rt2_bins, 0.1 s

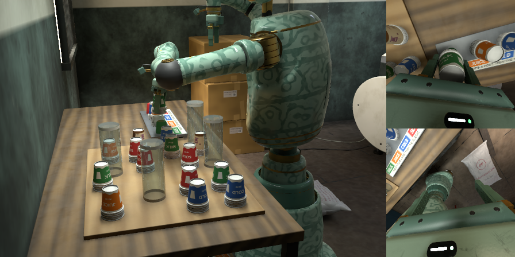R 350 -264 327, 0 0 -100, 0 -100 0, 110. L 476 152 120, 18 1 -98, 2 -100 -1, 55. Base. Camera -34 1534 519, 25 -92 -31, -97 -26 -2

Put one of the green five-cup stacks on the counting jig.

0 128 128 128 128 128 128 0 128 127 126 128 128 128 131 128 128 128
